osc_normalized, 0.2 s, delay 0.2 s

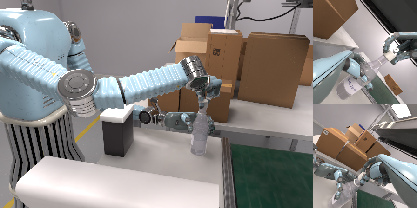R 653 63 217, 6 15 -99, 25 95 16, 23, tips 16 71 126, 27 110 127, 6 111 128, -10 64 58, -22 63 51. L 654 68 110, 48 -88 0, -88 -48 0, 62, tips 17 -43 128, 25 -122 127, 6 -122 127, -11 -123 122, -27 -121 106. Camera 658 -730 542, -20 90 -40, 97 23 2

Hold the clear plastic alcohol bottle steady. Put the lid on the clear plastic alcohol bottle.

[0.002, -0.001, -0.034, 0.000, 0.000, 0.000, 0.85, 0.000, 0.000, 0.000, 0.000, 0.000, 0.000, 0.000, 0.000, 0.000, 0.000, 0.000, 0.000, 0.000, 0.000, 0.000, 0.000, 0.000, 0.000, 0.000, 0.000, 0.000, 0.12, 0.000, 0.000, 0.000, 0.000, 0.000, 0.000, 0.000, 0.000, 0.000, 0.000, 0.000, 0.000, 0.000, 0.000, 0.000]
